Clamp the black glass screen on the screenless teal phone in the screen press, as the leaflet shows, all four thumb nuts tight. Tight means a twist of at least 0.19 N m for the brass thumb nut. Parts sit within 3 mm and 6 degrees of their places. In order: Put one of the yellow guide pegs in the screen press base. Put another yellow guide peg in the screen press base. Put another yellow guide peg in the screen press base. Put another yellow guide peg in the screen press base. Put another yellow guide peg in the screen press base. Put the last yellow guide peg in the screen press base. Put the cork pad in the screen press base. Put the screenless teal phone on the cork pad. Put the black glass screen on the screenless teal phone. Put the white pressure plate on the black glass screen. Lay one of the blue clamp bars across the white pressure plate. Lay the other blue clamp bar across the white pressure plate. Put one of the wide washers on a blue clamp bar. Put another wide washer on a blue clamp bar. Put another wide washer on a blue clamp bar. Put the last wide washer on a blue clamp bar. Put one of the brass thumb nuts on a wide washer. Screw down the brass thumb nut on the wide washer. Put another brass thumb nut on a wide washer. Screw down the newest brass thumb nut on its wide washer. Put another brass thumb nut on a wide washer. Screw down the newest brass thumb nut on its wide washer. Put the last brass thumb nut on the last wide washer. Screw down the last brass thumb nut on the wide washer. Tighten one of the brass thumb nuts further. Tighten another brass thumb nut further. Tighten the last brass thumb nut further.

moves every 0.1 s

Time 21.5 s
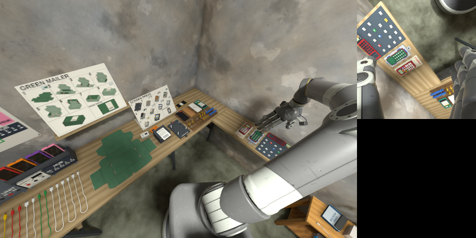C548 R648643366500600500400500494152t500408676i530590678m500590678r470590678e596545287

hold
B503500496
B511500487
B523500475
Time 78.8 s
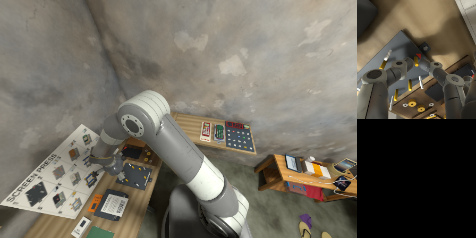C548 R409693314495600508444491583011t500482676i530611667m500516678r470611668e479552301

Rt500498500i500509494r500509494
Ri500511492r500511492
R500498500t500496500i500508493m500504500r500509493
R500491500t500495500i500505496m500506500r500505495
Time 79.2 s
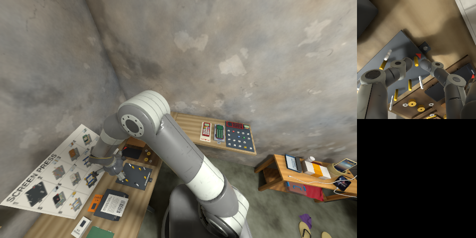C548 R409693314495600508444491583015t500480676i530621660m500518678r470621660e479552301

R501484501t500495500m500505500r500503497
R508481508500498500500i500502498r500503497
R516481518499495500500r500503497
R526484530499491500500i500501499
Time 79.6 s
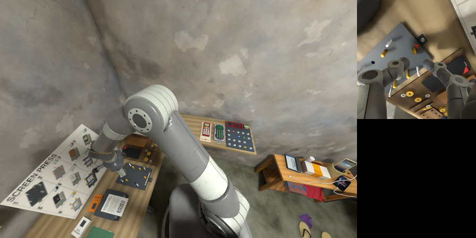C548 R412685318494600507441491580024t500475676i530624658m500523678r470621660e486547302

R534488539499487499500r500503497
R538493543499486499500r500503497
R538496544499486499500
R538499545499485499500r500503497
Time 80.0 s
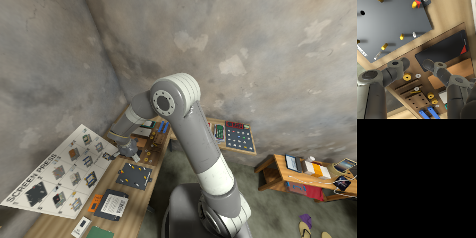C548 R428681336494600505426492566025t500475676i530625656m500523678r470619662e500544310

R539501545500485499500r500503497
R539504544500486499500r500503497
R538506542500487499500r500503497
R533509538500488499500r500503497e524511523
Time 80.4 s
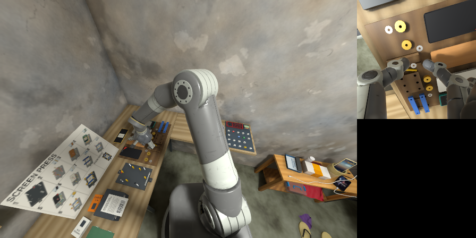C548 R443683354494600504414493550025t500475676i530625657m500523678r470617663e512545320

R527512531500490499500e519512521
R517513520500494499500r500505496
R509512511500497499500r500506495
R504507504
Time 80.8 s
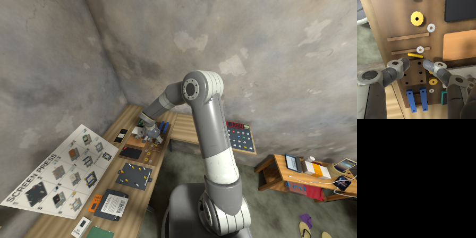C548 R453688366494600502408494538025t500475676i530625657m500523678r470618663e517550328

Rr500505496
Rr500505496
Rr500505496
R500501500r500503497
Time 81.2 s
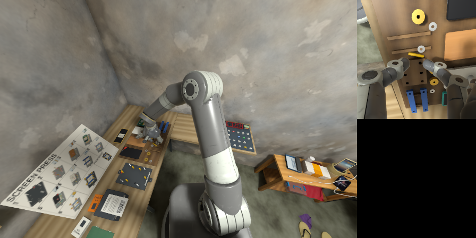C548 R454689366495600502408494538025t500475676i530625657m500523678r470622659e517550328

R499506501500499500500
R499511501500498500500
R499514500500498500500
R500514500
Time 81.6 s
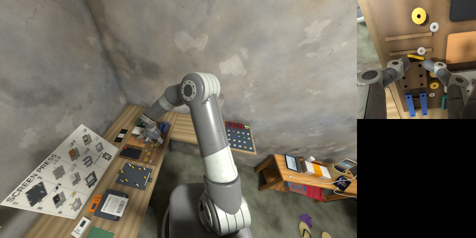C548 R453693366495600502407494536025t500475676i530625657m500523678r470624657e516553330

R500511500
R500508500
hold
hold
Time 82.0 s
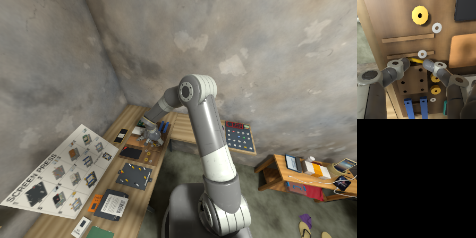C548 R453697367495600502407494536025t500475676i530625657m500523678r470624657e515555331

R500500499t500504500m500496500
Rt500505500m500495500
Rm500495500
Rt500505500m500499500
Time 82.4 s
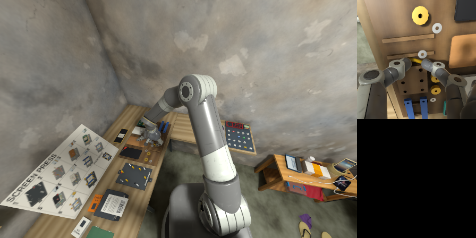C548 R453697367495600502407494536018t500478676i530625657m500519678r470624657e515555331

Rt500502499i500499501m500497498r500499501
Rt500503498i500494505m500493497r500494505
Ri500493506r500493506
Rt500501499i500493506m500496499r500492506
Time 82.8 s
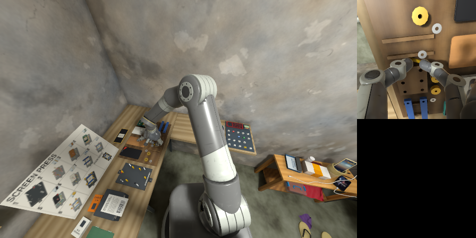C548 R453697366495600502407494536010t500481675i530621660m500514676r470620661e515555331

Rt500501500i500492506r500492506
Rt500501500i500492506m500499500r500492506
Rt500502500i500492506m500497500r500492505
Ri500492505m500496499r500492505
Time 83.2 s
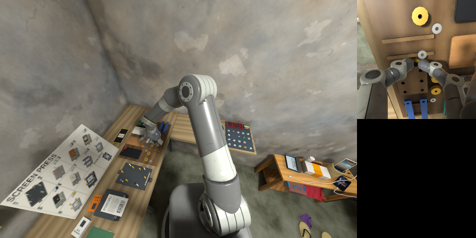C548 R453697366495600502407494536007t500482674i530612667m500513676r470611668e515555331

Rt500503500i500492505m500496499r500492505
Rt500499501i500515488m500504502r500517488
Ri500517487m500502502r500517487
Rt500497501i500516488m500505502r500516488
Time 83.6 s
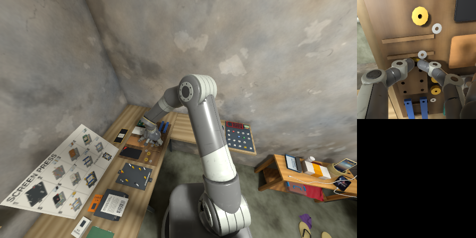C548 R453697366495600502407494536005t500484675i530614666m500512676r470614665e515555331

Rt500499501m500504502
R500500500
Rm500504502
hold
Rm500504501
Rm500504501
R501501500
